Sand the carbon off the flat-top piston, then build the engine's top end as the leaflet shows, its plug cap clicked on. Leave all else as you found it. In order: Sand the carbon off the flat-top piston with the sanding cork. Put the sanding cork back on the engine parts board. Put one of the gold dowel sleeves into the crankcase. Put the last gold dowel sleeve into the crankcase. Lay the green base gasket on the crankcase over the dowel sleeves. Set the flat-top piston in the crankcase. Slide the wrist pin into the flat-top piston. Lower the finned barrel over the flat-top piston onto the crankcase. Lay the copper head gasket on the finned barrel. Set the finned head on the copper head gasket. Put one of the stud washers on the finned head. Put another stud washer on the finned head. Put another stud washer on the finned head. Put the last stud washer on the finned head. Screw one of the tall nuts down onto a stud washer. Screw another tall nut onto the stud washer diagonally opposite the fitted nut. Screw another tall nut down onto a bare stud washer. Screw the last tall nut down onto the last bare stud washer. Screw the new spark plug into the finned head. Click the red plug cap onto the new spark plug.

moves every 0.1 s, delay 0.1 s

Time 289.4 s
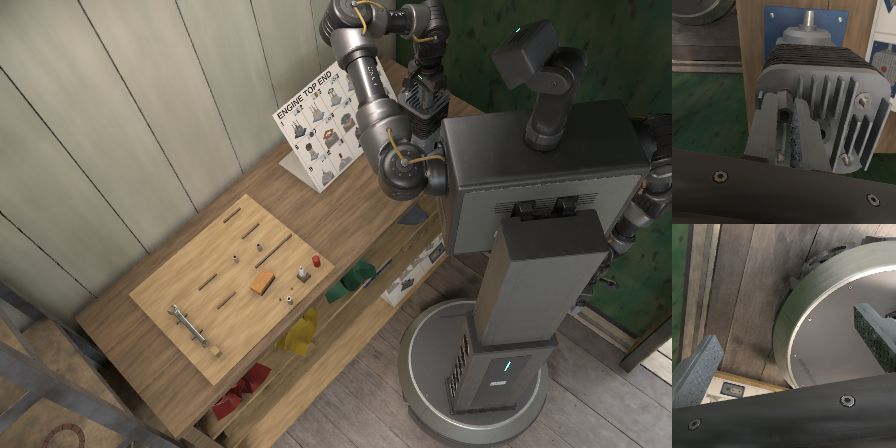C557 R662949454500600500480500402110e683820467 L540804545500600500454500589012e490708523

L500500500500562500500e505489498
L500500500500562500500
L500500500500561500500
L500500500500562500500e505489497
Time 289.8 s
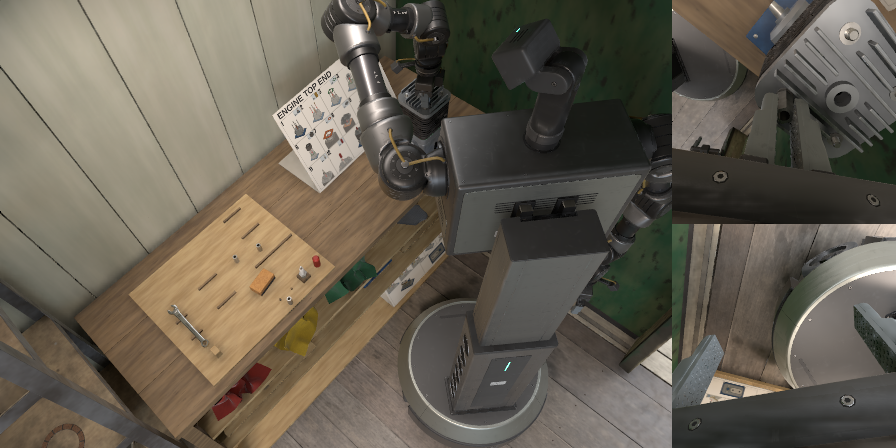C557 R662949454500600500480500402110e683820467 L540804545500600500548500588012e492704522

L500500500500562500497
L500500500500561500500
L500500500500561500500e501497499
L500500500500561499497
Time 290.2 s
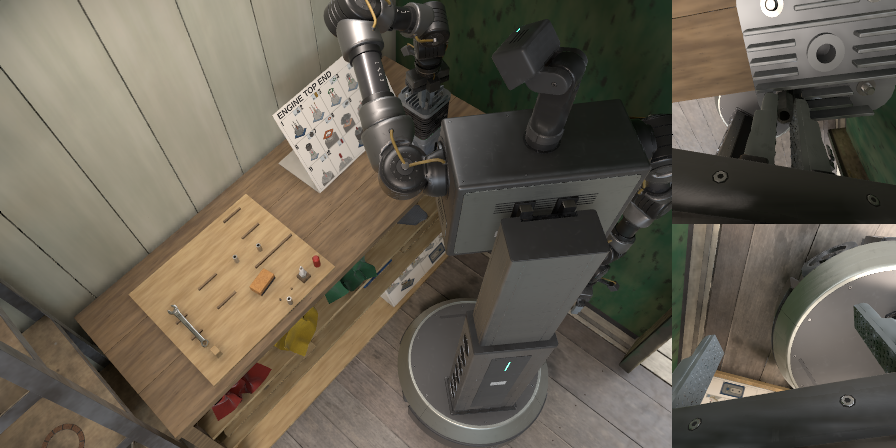C557 R662949454500600500480500402110e683820467 L540804545500600500595500530012e494701521

L500500500500561499497
L500500500500562500500e498500500
L500500500501562500500
L501500500500562500500e499502501
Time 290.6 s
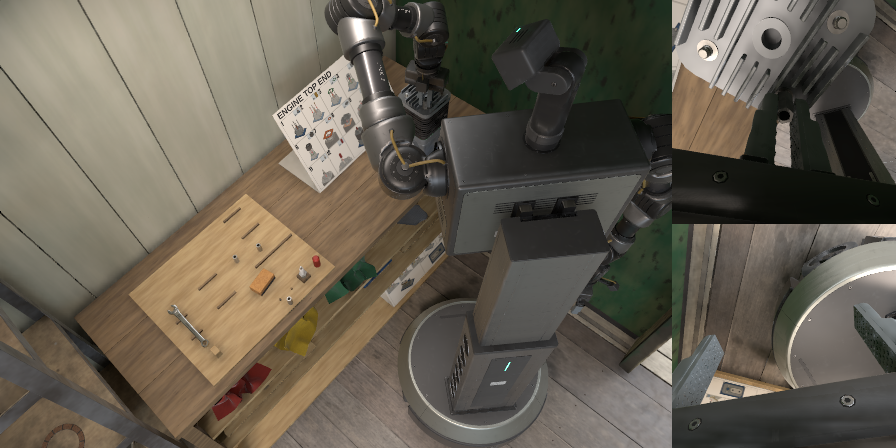C557 R662949454500600500480500402110e683820467 L540805545500600500578500438012e494700521

L501500500500562500500e500502501
L501500500500562499500
L501500500500562499500e498501500
L501500500500562500500
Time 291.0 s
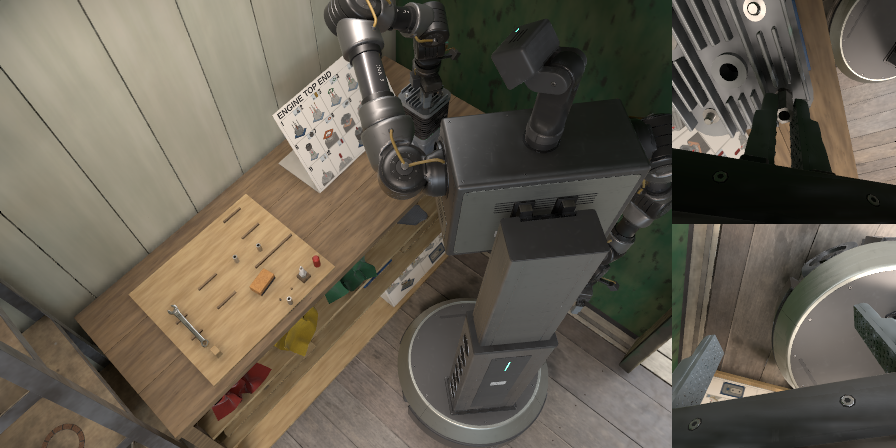C557 R662949454500600500480500402110e683820467 L540805545500600500502500400012e495700521

L501500500500561500500
L501500500500560500497
L501500499500542500497
L501500499500520499497
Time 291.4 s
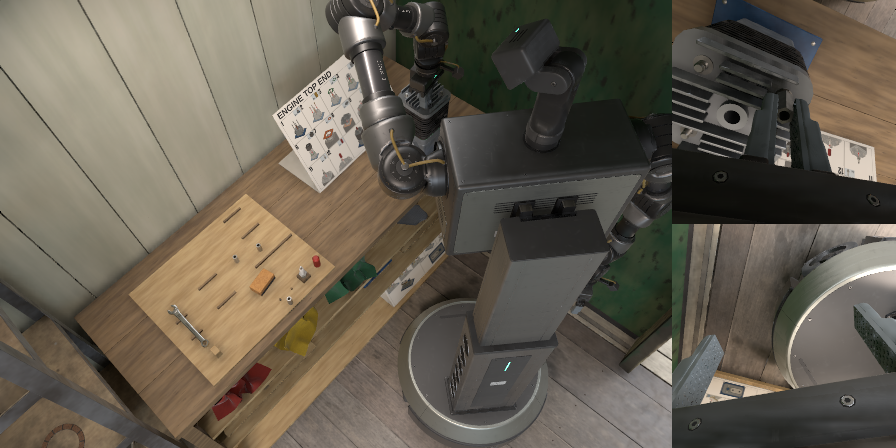C557 R662949454500600500480500402110e683820467 L540805545500600500427500431012e496698520

hold
hold
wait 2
L501500499500499500509
hold
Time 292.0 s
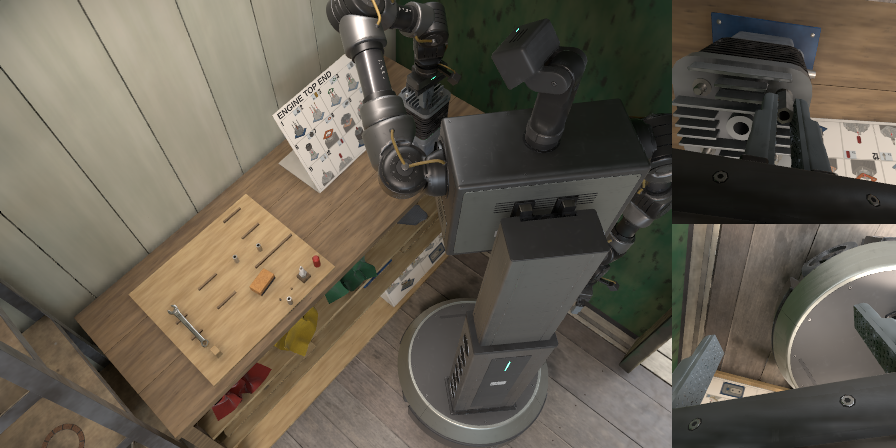C557 R662949454500600500480500402110e683820467 L540805545500600500421500438012e496698520

hold
L500499500
L499499500500491500500
L499500500500469500500
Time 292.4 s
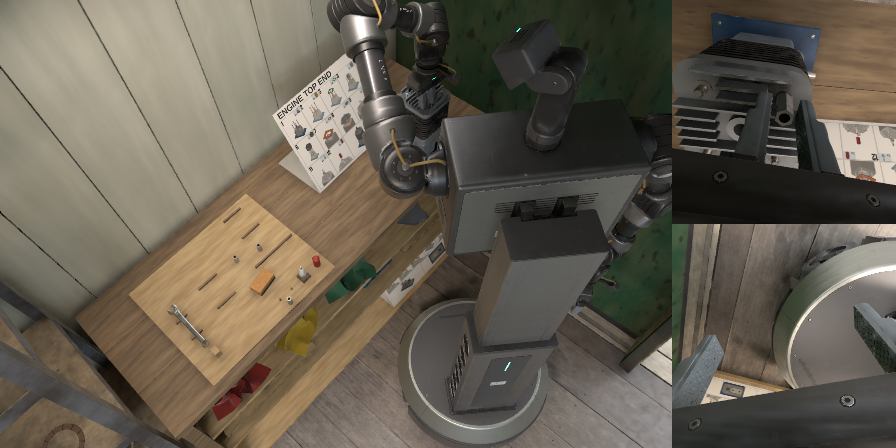C557 R662949454500600500480500402110e683820467 L541805545500600500422500438021e496698520

L500500500500449500500
L500500501500440500500
L500500500500438500500
L500500500500438500500
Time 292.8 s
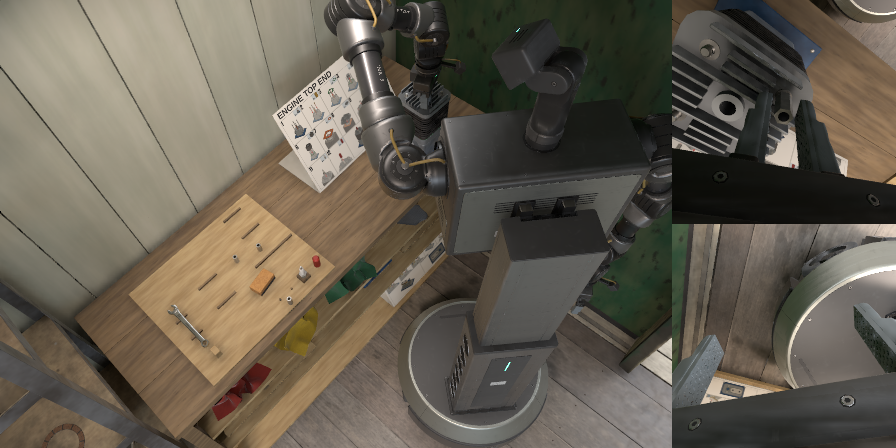C557 R662949454500600500480500402110e683820467 L541804545500600500482500402021e493703521

L500500499500439500500e495509502
L500500500500438500500
L500500500500438500500
L500500500500438500500e495507501
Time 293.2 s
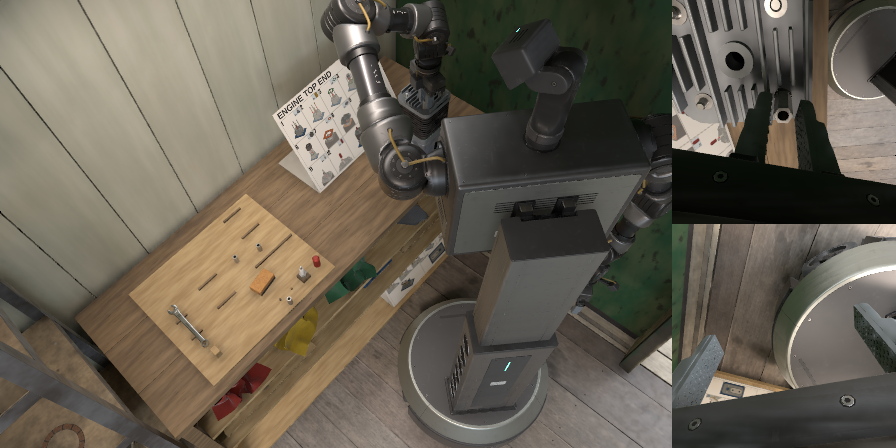C557 R662949454500600500480500402110e683820467 L541804545500600500563500423021e491707522

L499500500500438500500
L500500500500439500500
L500500500500439500500
L500500500500438500500
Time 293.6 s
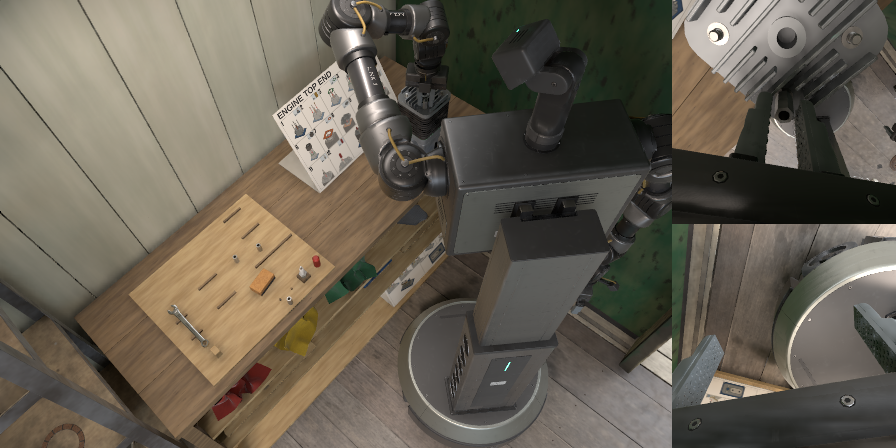C557 R662949454500600500480500402110e683820467 L540804545500600500599500488021e489709523

L500500500500438500500e497506501
L500500500499438500500e501498500
L500500499499439500500e503497500
L500500499500439500500
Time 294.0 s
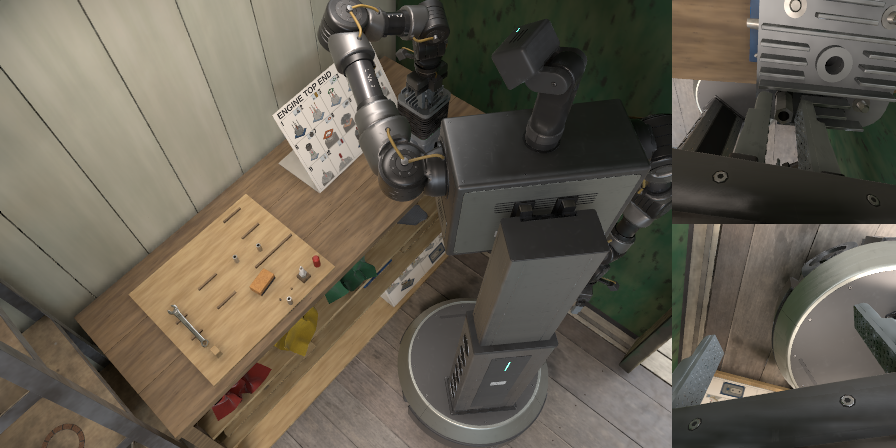C557 R662949454500600500480500402110e683820467 L540804545500600500573500568021e488712523

L500500499500438500500e500500500
L500500500500438500500e501495499
L500499500500438500500
L500500500499439500500e499501500
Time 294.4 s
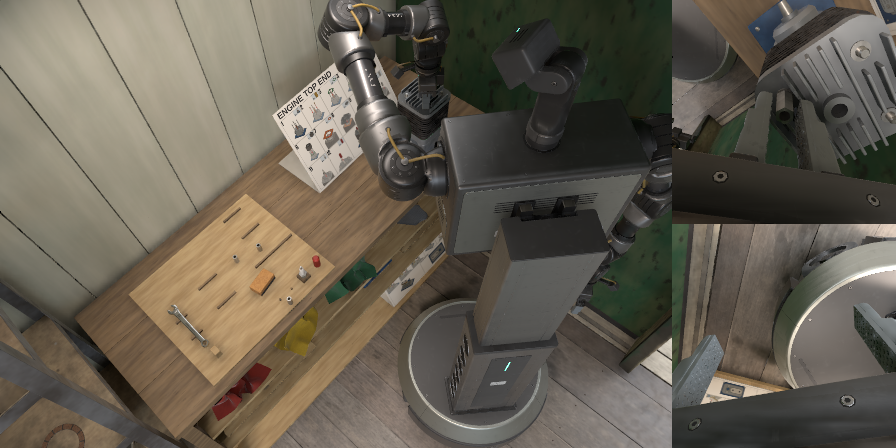C557 R662949454500600500480500402110e683820467 L540804545500600500494500600021e488711523

L500500500499438500500e501498500
L500500500500438500500
L500499500500447500500
L499500500500469500500
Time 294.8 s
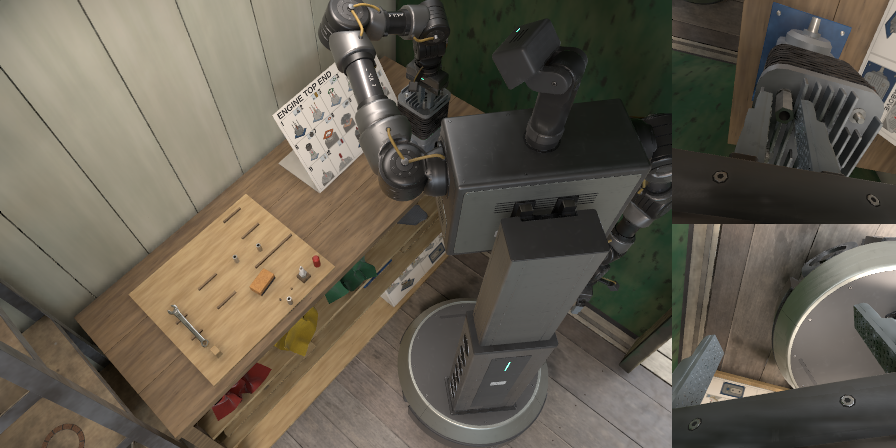C557 R662949454500600500480500402110e683820467 L541804545500600500415500552021e488713523

L500500500500489500500
hold
hold
hold
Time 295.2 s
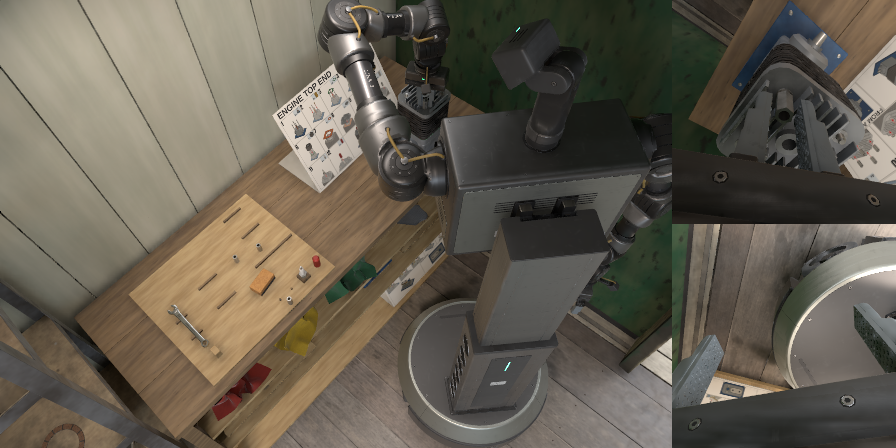C557 R662949454500600500480500402110e683820467 L540804545500600500407500536021e488713523

hold
L499500500500500500488
hold
hold
hold
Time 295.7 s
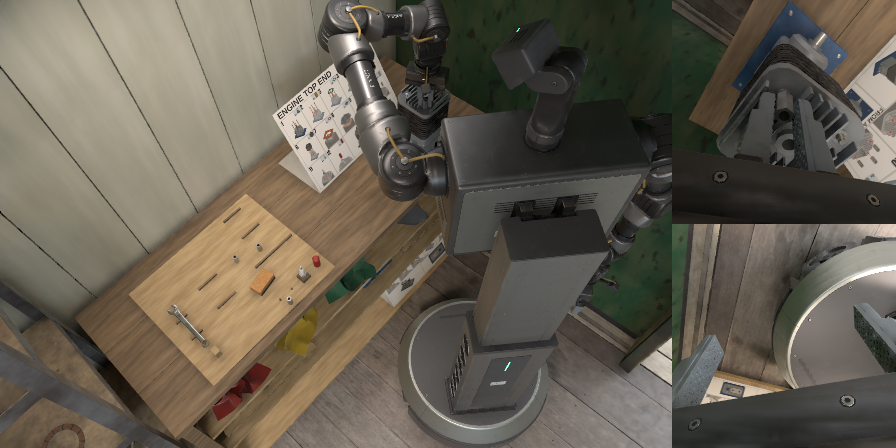C557 R662949454500600500480500402110e683820467 L540804545500600500407500537013e488713523

L500500500500509500500
L500500500500531500497e504493499
L500500500500551500497
L500500500500561500497
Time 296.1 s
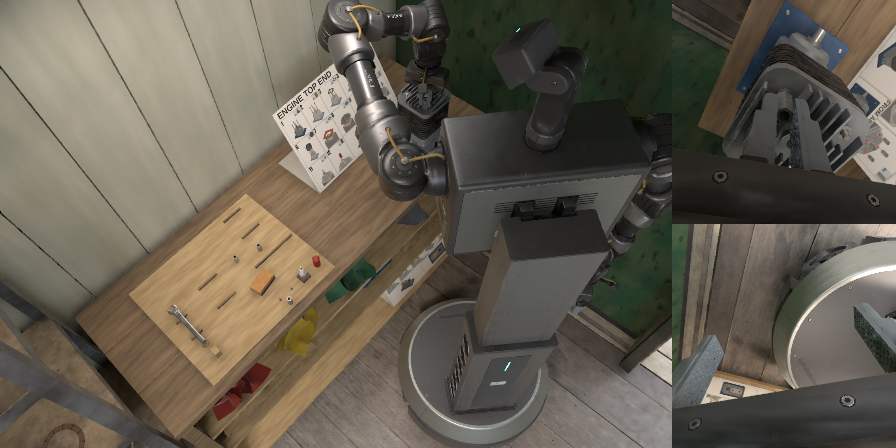C557 R661949454500600500480500402110e683820467 L540804545500600500420500561012e489711523

L500500500500562500500e505489498
L500500500500562500497
L500500500500561500497
L500500500500562500497e505490498
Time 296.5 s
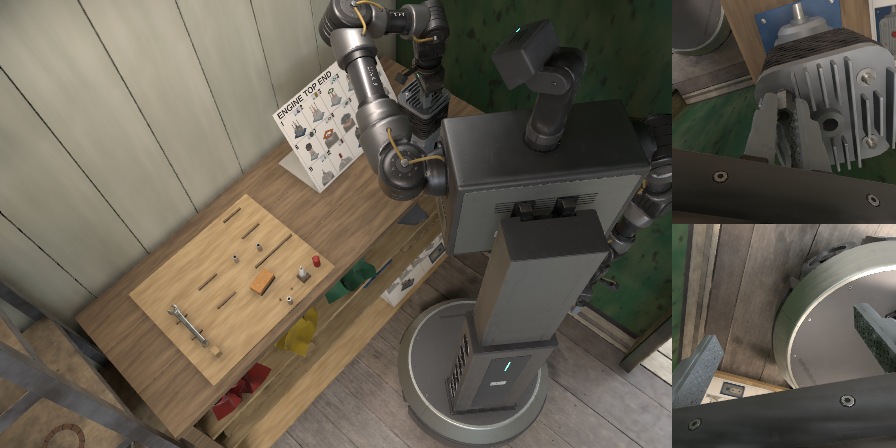C557 R662949454500600500480500402110e683820467 L540804545500600500495500600012e490707522

L500500500500562500497
L500500499500562500500
L500500499500561500497e505490498
L500500499500562500497
